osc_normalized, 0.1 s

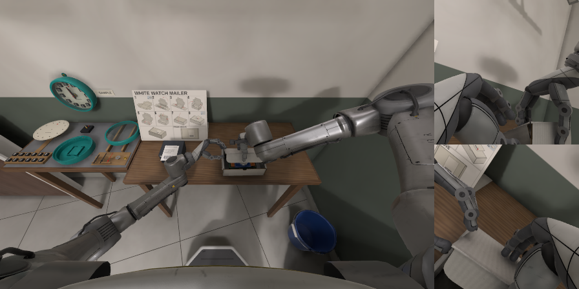R 569 -121 920, -12 0 -99, 99 3 -12, 60, tips 12 10 134, 25 86 135, 6 88 135, -11 82 131. L 570 -27 930, 2 -94 -35, -84 18 -51, 27, tips 15 -27 134, 25 -70 135, 7 -70 135, -11 -71 131. Base. Head 0 49. Camera 132 0 1482, 66 0 -75, 0 -100 0

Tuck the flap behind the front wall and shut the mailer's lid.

[-0.005, 0.002, -0.013, -0.001, -0.037, -0.004, 0.13, 0.000, 0.000, 0.000, 0.000, 0.000, 0.000, 0.000, 0.000, 0.000, 0.000, 0.000, 0.000, 0.015, 0.052, 0.044, 0.067, 0.044, 0.040, 0.53, 0.003, -0.006, 0.000, 0.000, 0.000, 0.000, 0.000, 0.000, 0.000, 0.000, 0.000, 0.000, 0.000, 0.000, 0.000, 0.000, 0.000]
